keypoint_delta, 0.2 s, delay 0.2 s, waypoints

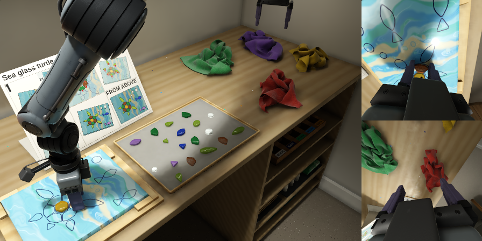R 336 454 1191, 0 100 0, 95 0 -30, 94. L -266 662 543, 0 100 0, 29 0 -96, 37. Base. Camera 708, 0 61 80, 100 1 0

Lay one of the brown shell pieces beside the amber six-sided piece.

R499500500 L499503499503500494498500507 B500500500
